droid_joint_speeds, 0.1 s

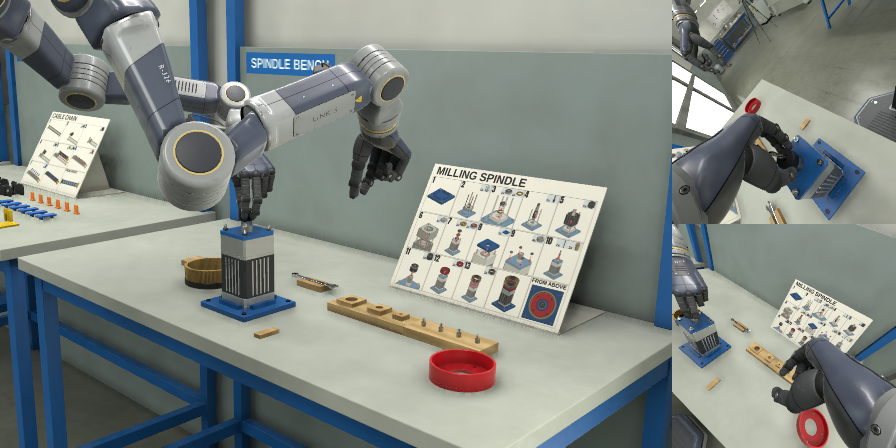R joints 78 41 -57 88 69 -83 -20, 466 -349 1151, -9 33 -94, 97 26 0, 9, tips 15 30 124, 15 65 126, 6 43 74, -10 40 66, -21 39 60. L joints 13 58 -74 49 93 -74 -84, 507 0 1053, 0 0 -100, 34 94 0, 25, tips 14 -24 124, 24 -64 125, 7 -66 125, -10 -43 55, -22 -42 51. Torso joints 843. Base. Camera -478 -1222 1382, 70 68 -22, 70 -71 1

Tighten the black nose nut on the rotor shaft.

[0.00, 0.00, 0.00, 0.00, 0.00, 0.00, 0.00, 0.90, 0.000, 0.000, 0.000, 0.000, 0.000, 0.000, 0.000, 0.000, 0.000, 0.000, 0.000, 0.000, 0.000, 0.000, 0.000, 0.00, 0.00, 0.01, 0.01, -0.01, 0.00, 0.00, 0.72, 0.002, 0.025, 0.002, -0.001, -0.022, 0.001, 0.000, -0.020, 0.001, 0.000, 0.000, 0.000, 0.000, 0.000, 0.000, 0.000, 0.000, 0.000, 0.00]
